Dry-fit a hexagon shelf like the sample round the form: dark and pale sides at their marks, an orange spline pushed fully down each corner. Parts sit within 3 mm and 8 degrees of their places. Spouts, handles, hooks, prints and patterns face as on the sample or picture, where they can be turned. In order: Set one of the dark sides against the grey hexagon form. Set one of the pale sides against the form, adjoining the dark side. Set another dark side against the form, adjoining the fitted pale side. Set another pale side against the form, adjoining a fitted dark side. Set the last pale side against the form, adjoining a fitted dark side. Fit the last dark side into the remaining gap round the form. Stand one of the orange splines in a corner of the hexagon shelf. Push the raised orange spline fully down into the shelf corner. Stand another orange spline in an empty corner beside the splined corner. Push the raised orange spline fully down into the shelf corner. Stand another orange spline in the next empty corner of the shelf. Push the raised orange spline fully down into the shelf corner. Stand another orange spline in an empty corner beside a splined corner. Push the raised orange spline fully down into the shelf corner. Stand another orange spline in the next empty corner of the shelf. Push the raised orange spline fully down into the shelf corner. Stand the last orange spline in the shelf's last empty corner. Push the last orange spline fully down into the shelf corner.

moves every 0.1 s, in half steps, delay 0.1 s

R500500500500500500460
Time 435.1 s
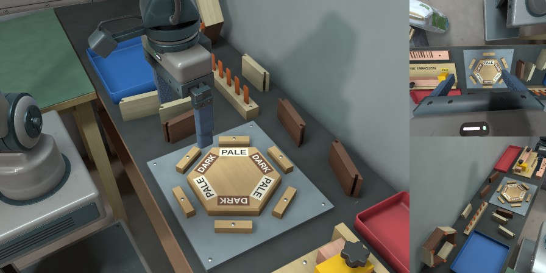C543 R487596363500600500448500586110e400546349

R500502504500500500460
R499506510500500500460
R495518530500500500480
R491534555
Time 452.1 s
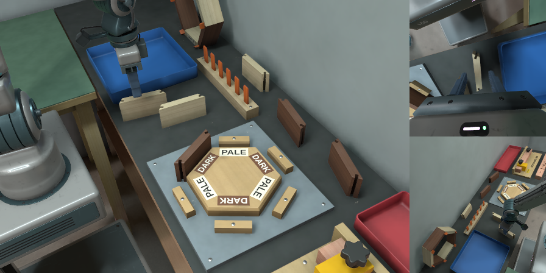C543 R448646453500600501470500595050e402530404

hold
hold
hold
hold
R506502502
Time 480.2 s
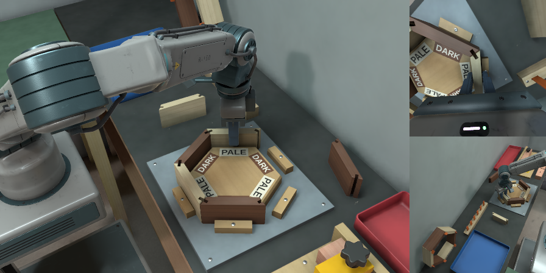C543 R507654414500600500505500600022e452571350

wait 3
R500492500
R500482500502500502516
R500460500
R500442500
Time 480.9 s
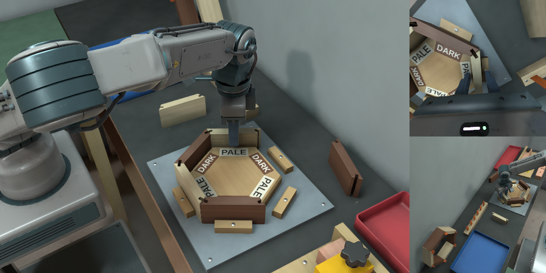C543 R507653414500600500505500600048e452570350

R496444506500498498500
R487462513500494500500
R467484531500488500500
R447494552500480500500e499490510
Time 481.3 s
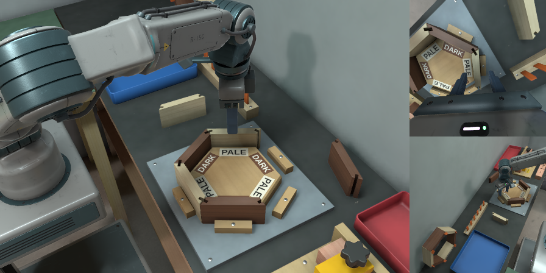C543 R505642415500600501503499600050e448566351

R428498568500474500500e503490516
R419500577500470500500e506486523
R413500581500468500500e509484531
R415500581500468500500e513486535
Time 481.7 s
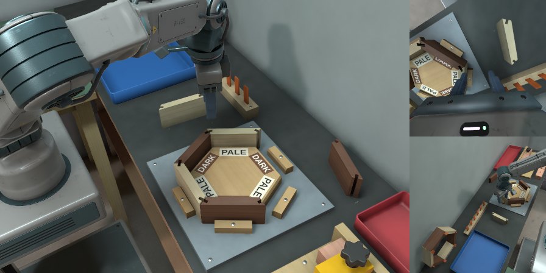C543 R492642428500600500486500599050e448563354

R426510570500472500500e517492536
R439520557502476500500
R461522537502484500500
R480518518
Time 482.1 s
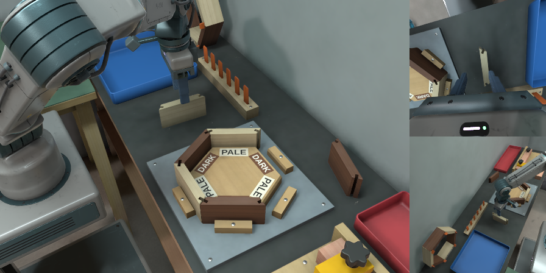C543 R476644443501600500466500594050e451561362

R493510507500498502500
hold
hold
hold
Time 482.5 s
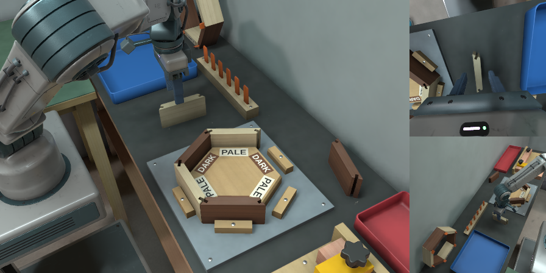C543 R473646445500600500462500593050e453561364

hold
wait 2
R508502503
R513506507500500498500
R513520507
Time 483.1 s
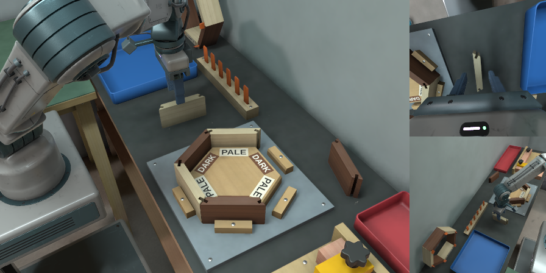C543 R474647446500600501463499593050e453561364

R508534505
R504544502e522518506
R502544500
R500532500
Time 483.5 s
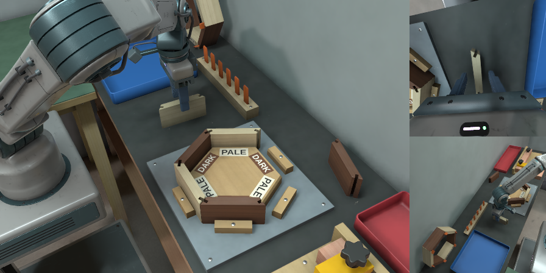C543 R476654447500600501462500593050e457563366

R500520500
hold
hold
hold
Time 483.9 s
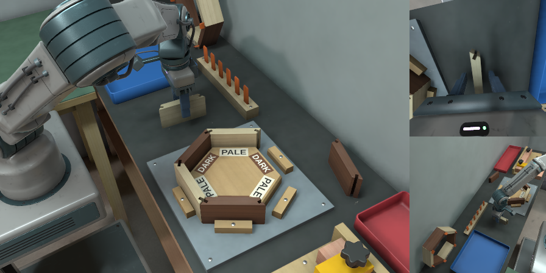C543 R476658447501600501462500593050e459565367

R498500500500500500460
R500500500500500500460
R500500500500500500460
hold
R500500500500500500460
R500500500500500500483
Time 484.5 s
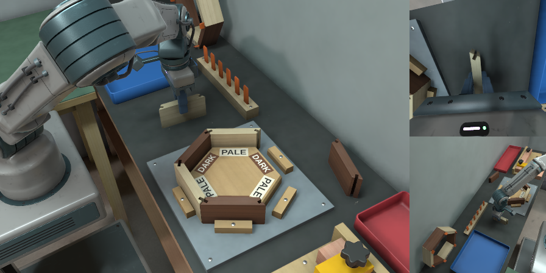C543 R476658447501600501462500593018e459565367

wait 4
R500490500
R500476500
R500446500
R500420500e471478486
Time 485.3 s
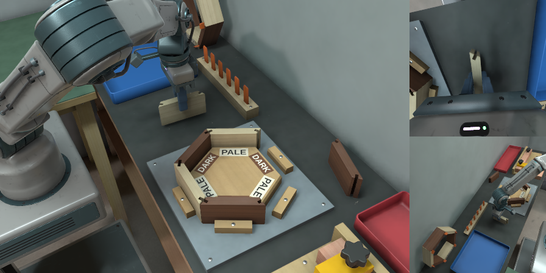C543 R476656447501600501462500593017e458564367

R502408498e469478483
R504414494500498500500e471482486
R516442479500494500500e480496478
R530470458500490500500e489512465
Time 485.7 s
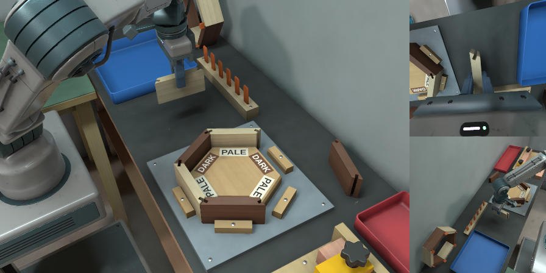C543 R476636446501600501461500592017e451560363

R548492430500484502500e492528447
R564498409500478500500e489540435
R571502398500474500500e488546431
R575500394500474500500e489548437
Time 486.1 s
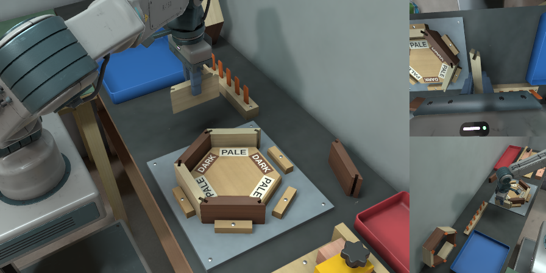C543 R488634430500600501450499586017e449565353

R575500394498474498500e491546445
R575502394498474498500e492544453
R575502394498474500500e493542461
R577502392498474500500e499542468
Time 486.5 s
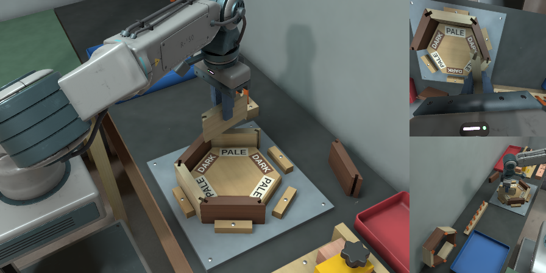C543 R503634408500600501434499575017e447575341

R577500394498474498500e502542472
R575500396500474498500
R566502405500476500500
R557504423498480500500
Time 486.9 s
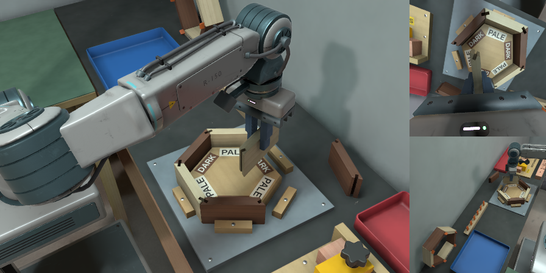C543 R519634386500600502421499562017e447584334

R538508451498488498500
R520512476498494498500
hold
R502502500
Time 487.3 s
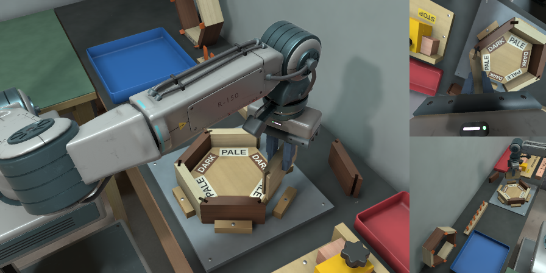C543 R526636376501600501417500555017e449587333

R500500502
hold
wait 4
R500502502500498500500
R500508502
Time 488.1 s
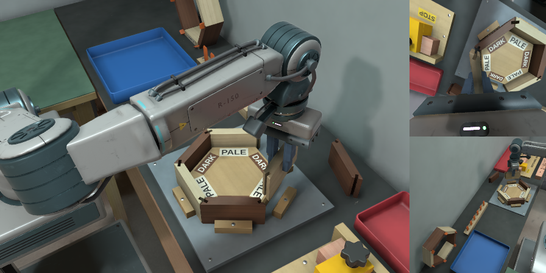C543 R526636376501600501416500555017e449587333

R498526502
R496542502e502510496
R496552502e498502498
R498550502e500502498
